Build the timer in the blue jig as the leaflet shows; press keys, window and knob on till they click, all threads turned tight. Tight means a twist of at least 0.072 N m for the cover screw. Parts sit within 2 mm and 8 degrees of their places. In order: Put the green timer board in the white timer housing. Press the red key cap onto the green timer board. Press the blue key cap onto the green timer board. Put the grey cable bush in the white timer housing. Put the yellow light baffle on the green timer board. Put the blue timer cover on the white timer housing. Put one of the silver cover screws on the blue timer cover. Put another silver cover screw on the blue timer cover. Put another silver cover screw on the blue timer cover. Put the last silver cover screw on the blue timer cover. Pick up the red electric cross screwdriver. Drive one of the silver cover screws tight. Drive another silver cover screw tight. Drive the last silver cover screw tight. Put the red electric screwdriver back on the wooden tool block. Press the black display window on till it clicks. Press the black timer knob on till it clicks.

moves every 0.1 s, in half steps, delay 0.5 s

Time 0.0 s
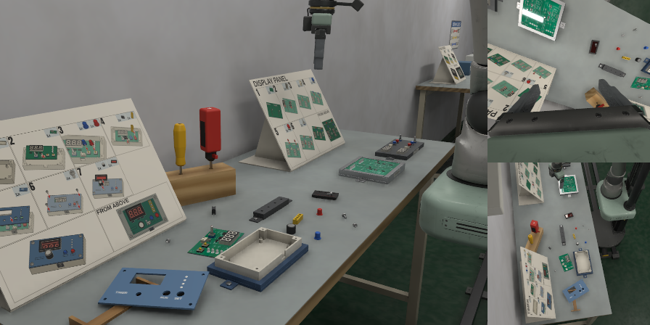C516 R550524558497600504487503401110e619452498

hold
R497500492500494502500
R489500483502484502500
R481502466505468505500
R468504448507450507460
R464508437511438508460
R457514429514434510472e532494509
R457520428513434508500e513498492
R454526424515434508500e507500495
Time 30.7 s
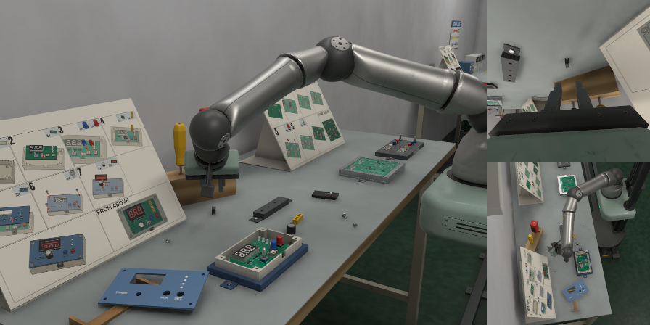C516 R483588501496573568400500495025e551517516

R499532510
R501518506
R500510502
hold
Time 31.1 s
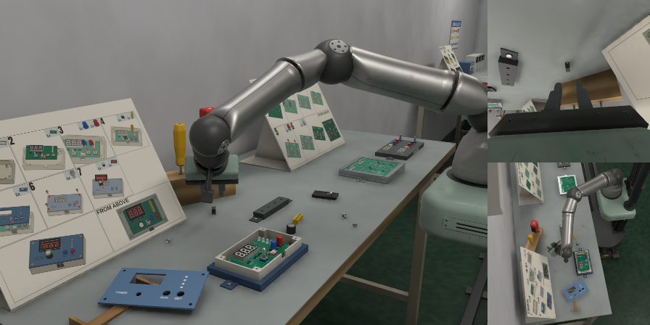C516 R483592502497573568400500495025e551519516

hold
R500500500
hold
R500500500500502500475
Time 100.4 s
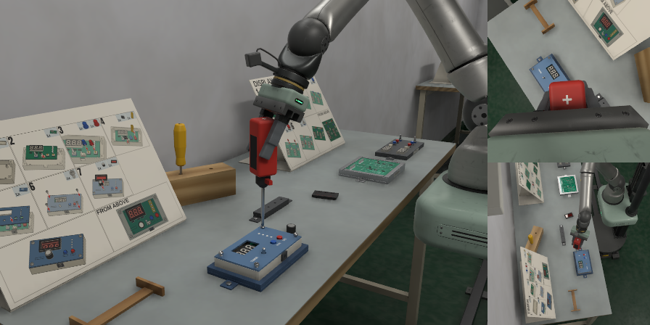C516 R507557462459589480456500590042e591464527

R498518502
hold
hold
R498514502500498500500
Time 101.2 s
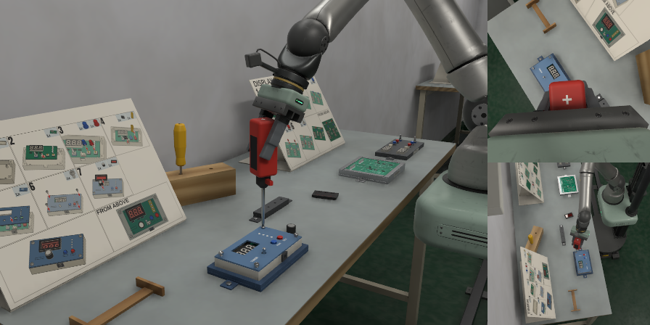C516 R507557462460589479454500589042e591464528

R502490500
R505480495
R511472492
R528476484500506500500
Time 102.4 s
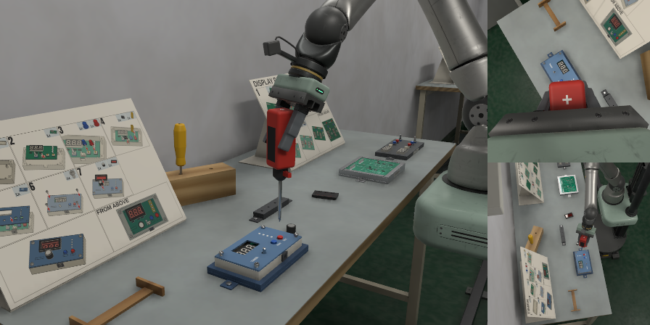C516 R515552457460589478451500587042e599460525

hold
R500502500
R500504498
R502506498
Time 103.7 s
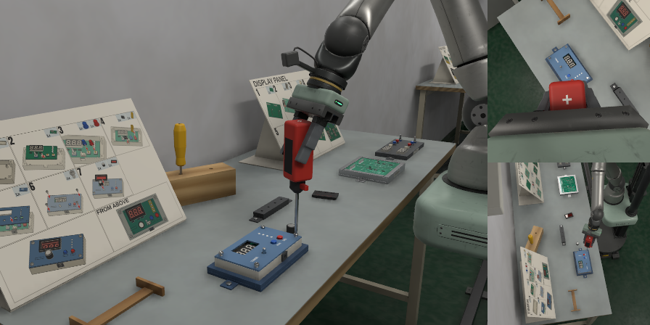C516 R523556452459589480455500590042e601457518

hold
hold
hold
hold
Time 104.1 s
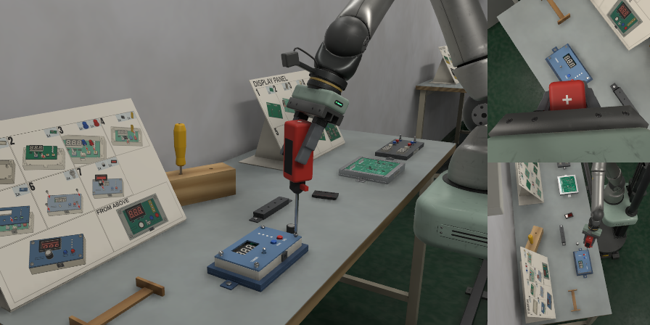C516 R523556451459589480455500589042e601457518

R498520500
hold
hold
hold
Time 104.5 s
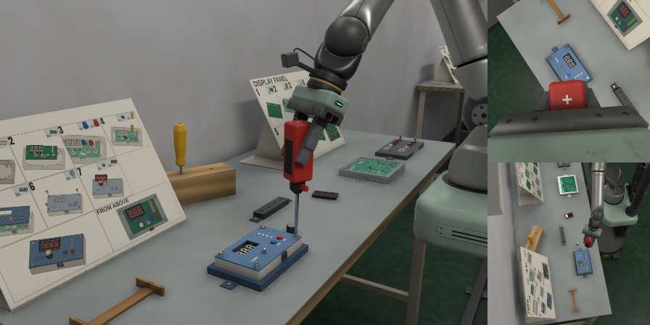C516 R523556451459589480455500589042e601457518

hold
hold
hold
R498518502
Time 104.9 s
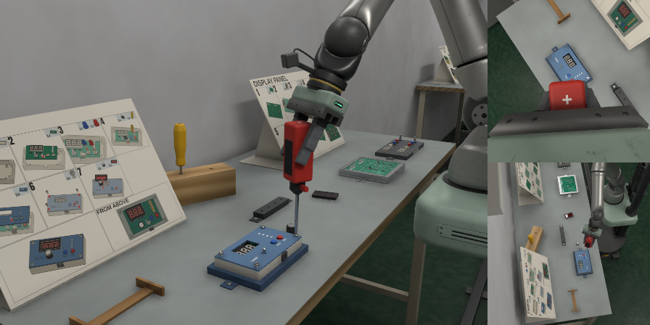C516 R523557451459589480455500589042e600457518

hold
R498518500
hold
hold
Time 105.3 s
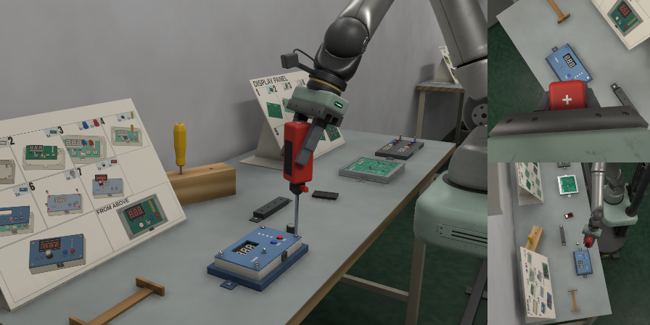C516 R523557451459589480455500589042e600457518

R498516502
hold
hold
R498518502
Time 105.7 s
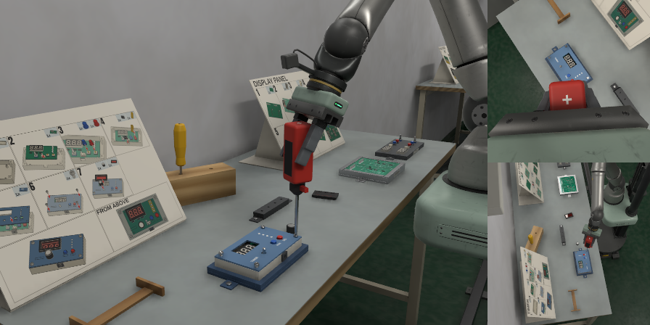C516 R523557451459589480455500589042e600457518

hold
hold
hold
R500514502500500500500
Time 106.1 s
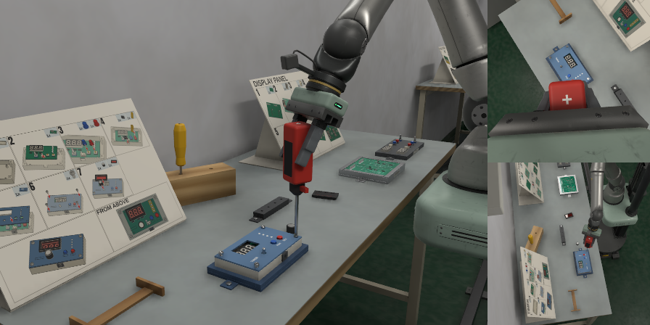C516 R523557451459589478453500588042e600458519

R500510502500494500500
R502506502500490500500
R502502502500488500500
R502496502500492500500
R500488502500496500500
R497476492
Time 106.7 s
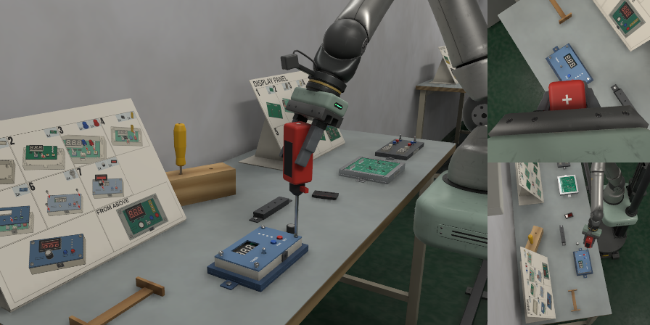C516 R523557451459589479453500588042e600457519

R489470481500502500500
R474474461500504500500
R459480441500506500500e450512465
R448490425500508500500e432522453
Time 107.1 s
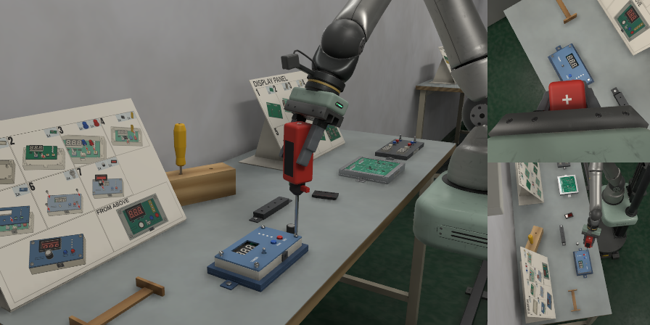C516 R523557451461589475448500585042e599459522

R444500419500510500500e429530444
R446510421500508502500e433534443
R454514432498506502500
R469514454498506502500
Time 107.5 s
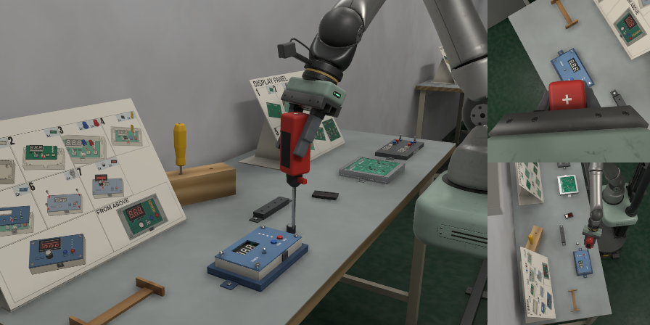C516 R520552447461589476448500585042e597459521

R482510474
R492504489
hold
hold
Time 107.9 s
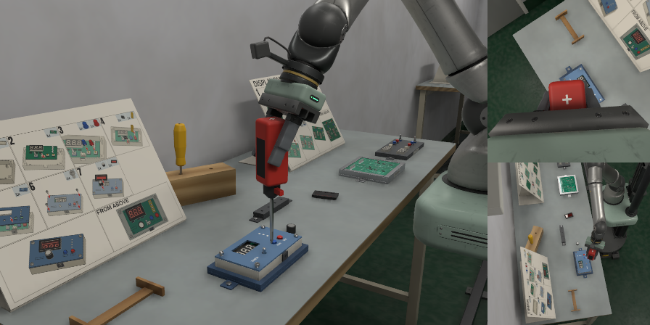C516 R508552430460589479453500588042e582466509

hold
hold
R502500500
R502502500
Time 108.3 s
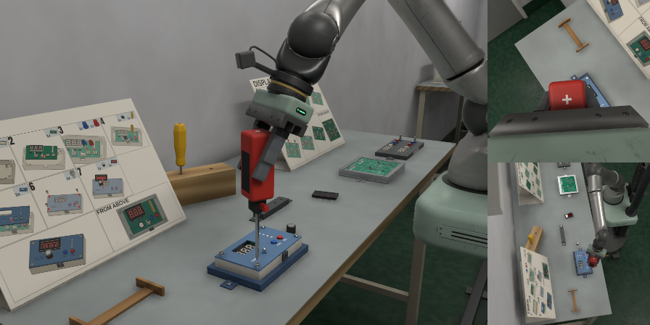C516 R503555423458589480456500590042e576469504

R500504500
R500506502
R500510502
R500512500
R498514500500500500500
R498518500
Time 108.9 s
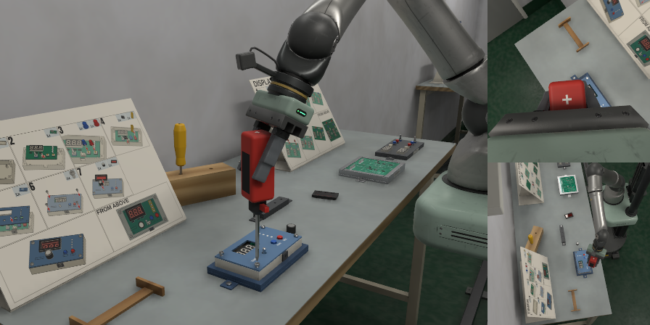C516 R503555423458589479456500590042e576469504

R498520500
hold
hold
R496520501
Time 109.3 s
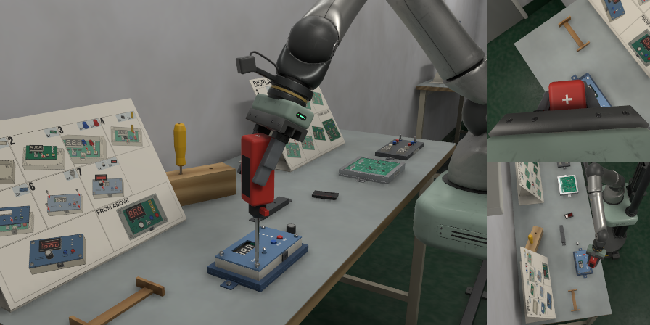C516 R503556423458588479456500590042e576469503

hold
hold
hold
hold
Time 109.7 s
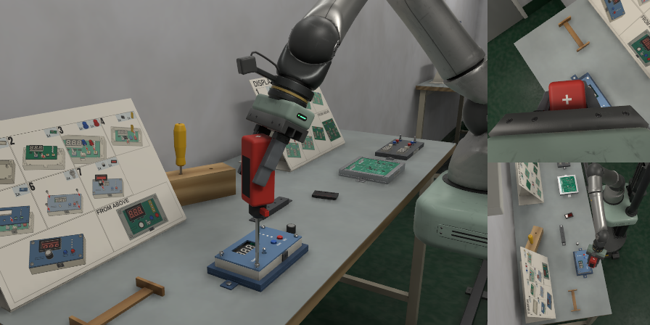C516 R503556422458588479456500590042e575469503

R498520500
hold
hold
R496520501
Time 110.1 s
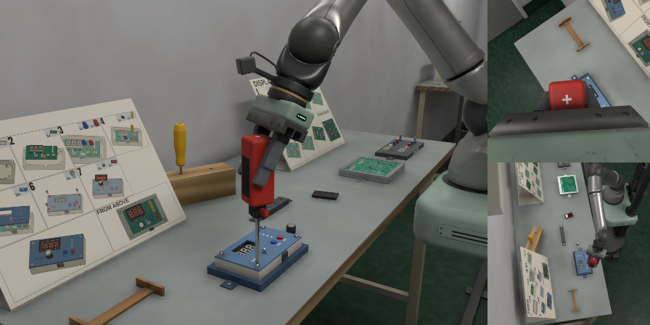C516 R503557422458588479455500590042e575470503

hold
hold
R498520502
hold
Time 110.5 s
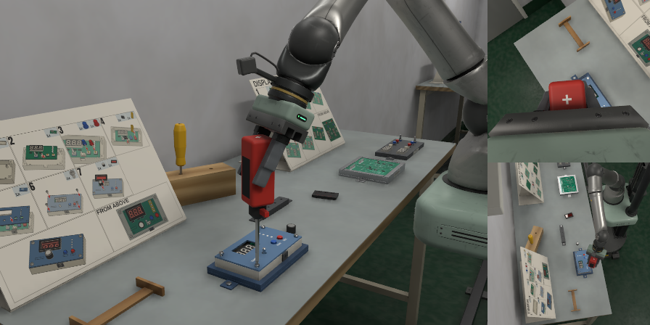C516 R503557422458588479456500590042e575470503

hold
R496520501
hold
hold
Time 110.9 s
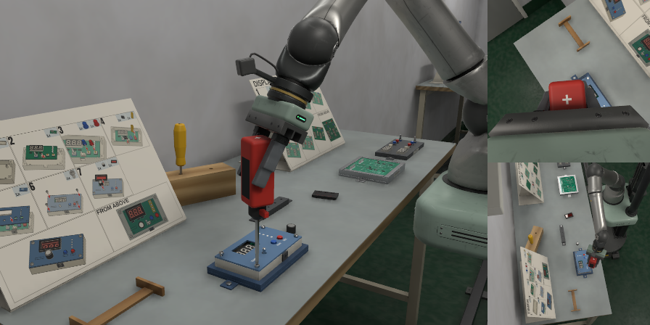C516 R503557422458588479456500590042e575470503

hold
hold
hold
hold
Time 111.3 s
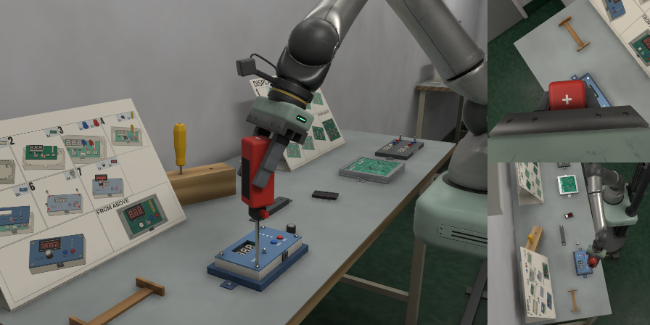C516 R503557422458588479455500590042e575470503

hold
R496520503
hold
hold
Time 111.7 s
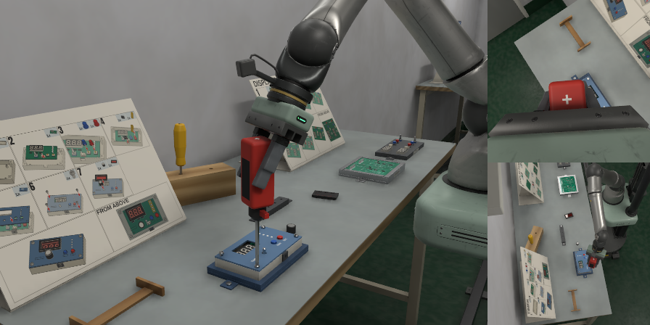C516 R503557422458588478454500589042e575470503

R498516502500500500500
R500510502500494500500
R500506502500488500500
R502502502500486500500
R502498502
R500492502
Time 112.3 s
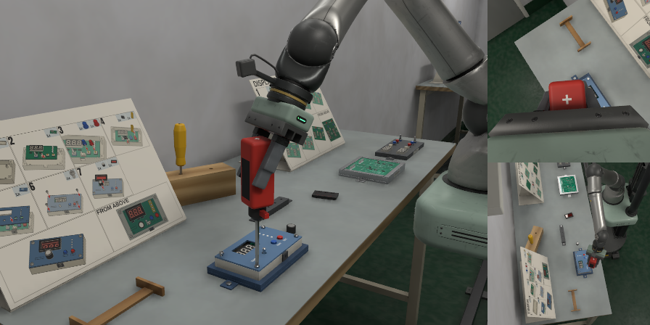C516 R503557422458588478454500589042e575470503

R496480503
R489472508502502498500
R471476520500506498500
R452484533500510500500e486512516
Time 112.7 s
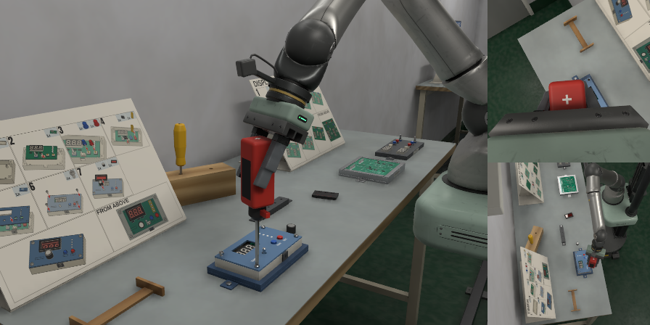C516 R503557422460588475447500585042e574471506

R443498539500510502500
R445508536500510502500
R462512528500508500500
R480510515500504500500
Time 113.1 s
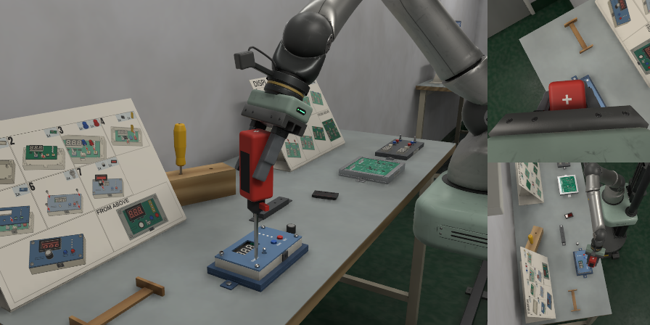C516 R502554423461589475447500585042e575471507

R491504507
hold
hold
hold
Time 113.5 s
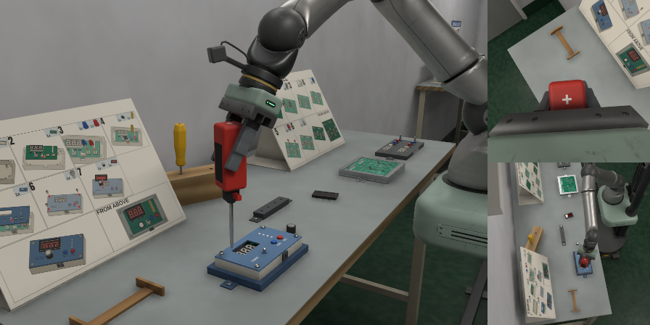C516 R491553431459588478454500589042e571474510

R502500498
R502502498
R500506500
R500508500498500500500
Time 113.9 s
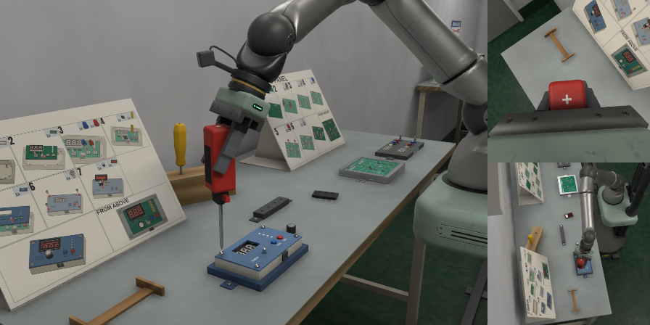C516 R488555433458588479455500589042e570475510

R500510500
R500510500
R500514500
R498520498
R498518500500502500500
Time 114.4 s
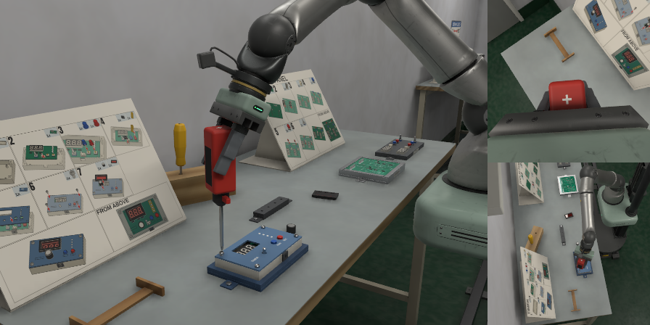C516 R488555433458588479455500589042e569475510

R498520500
hold
R496520501
hold
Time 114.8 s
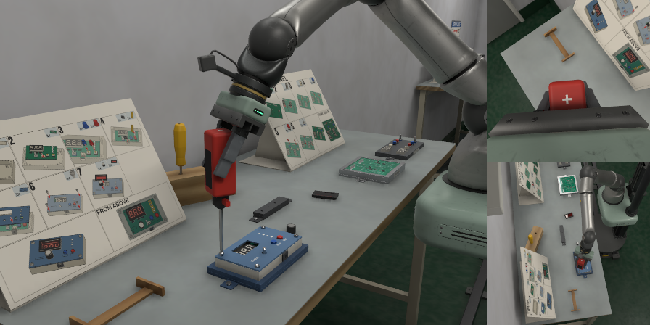C516 R488556433458588479455500589042e569476510

hold
hold
hold
R496520501
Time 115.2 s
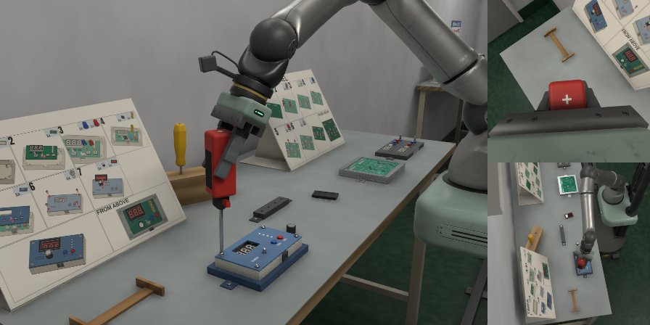C516 R488557433457588479456500590042e569475509

hold
hold
hold
R498520500
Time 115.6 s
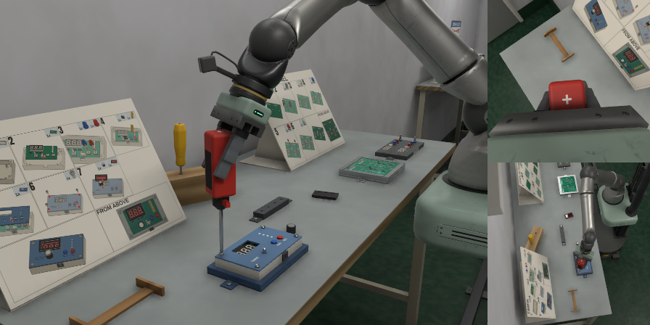C516 R488557433458588479456500590042e569476509

hold
hold
R496520501
hold
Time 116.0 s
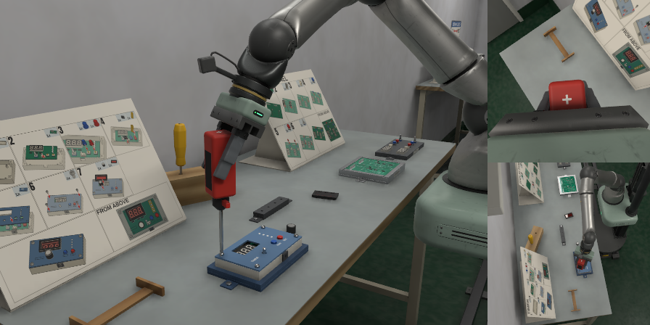C516 R488557433458588479456500590042e569476509

hold
hold
hold
hold
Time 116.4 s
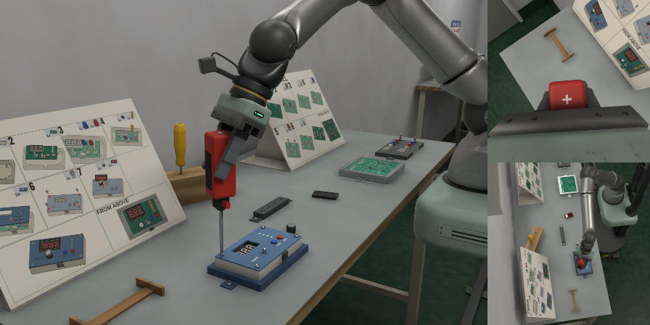C516 R488557433458588479456500590042e569476509

R496520501
hold
hold
hold
